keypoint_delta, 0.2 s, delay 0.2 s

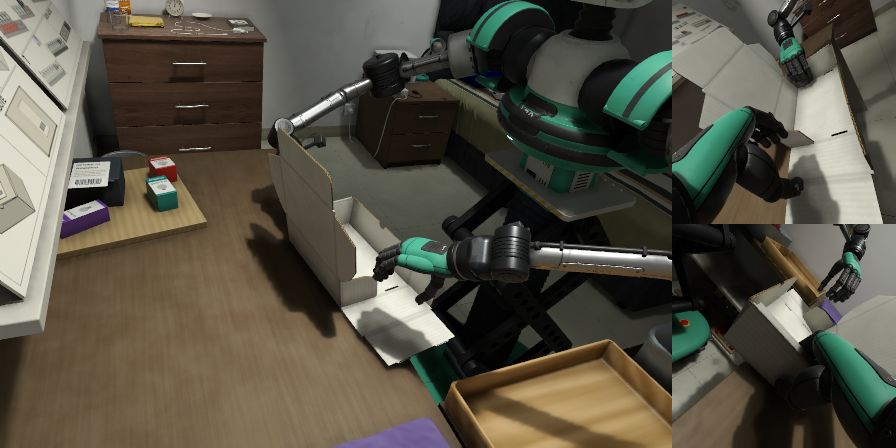R 15 610 893, 9 97 -22, 61 -23 -76, 4, tips 14 42 122, 20 61 125, 4 60 124, -12 58 121, -28 60 108. L 181 531 616, -19 97 16, 74 24 -63, 57, tips 15 -11 124, 21 -83 125, 4 -83 126, -12 -83 121, -28 -85 109. Base. Camera 1402, 6 56 83, 99 -11 0

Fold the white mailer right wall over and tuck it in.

R503499490495502514489507519t504520492i499486495m500494497r500497499l500500500 L492500545495497499498502484t500498500i500503500m500502499r500502500l500502500 B500500500
